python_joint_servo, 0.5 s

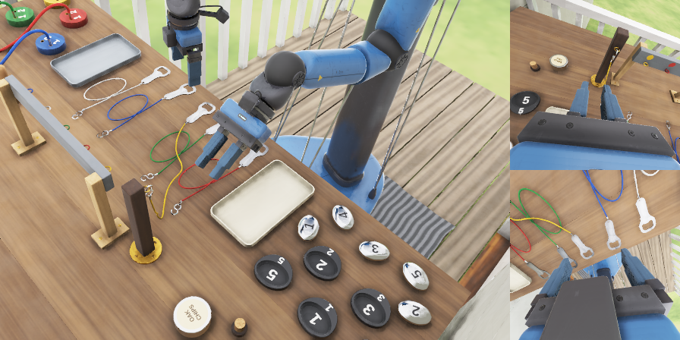R joints -25 25 85 0 -110 25, 531 -5 122, 0 0 -100, 0 -100 0, 94. L joints 10 4 106 -9 -54 -164, 622 341 176, 79 27 -55, 37 -92 8, 26. Torso joints 784. Camera 840 829 833, -34 -53 -78, -89 46 8
right.servo_j([-0.437, 0.434, 1.477, -0.001, -1.911, 0.437])
right.gripper.move(0.094)
left.servo_j([0.178, 0.064, 1.850, -0.153, -0.939, -2.868])
left.gripper.move(0.026)
torso.move(0.784)

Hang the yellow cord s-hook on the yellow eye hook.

right.servo_j([-0.437, 0.434, 1.478, 0.000, -1.912, 0.437])
left.servo_j([0.120, 0.114, 1.678, -0.346, -0.592, -2.778])
